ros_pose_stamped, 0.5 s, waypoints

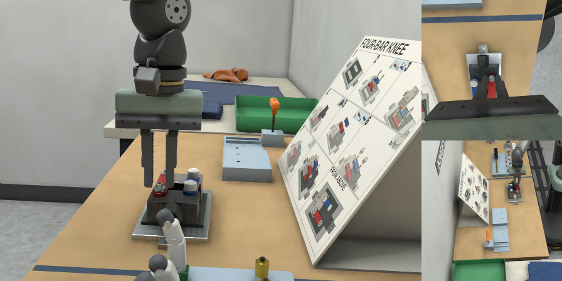R 159 -384 70, 0 0 -100, -7 100 0, 18. Camera -444 -470 282, 97 3 -25, 4 -100 4
pose: {position: {x: 0.1587, y: -0.3839, z: 0.0701}, orientation: {x: 0.033, y: -0.999, z: 0.000, w: 0.002}}
gripper: {position: 0.0176}

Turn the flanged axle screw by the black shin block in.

pose: {position: {x: 0.1592, y: -0.3833, z: 0.0693}, orientation: {x: 0.579, y: -0.815, z: 0.001, w: 0.001}}
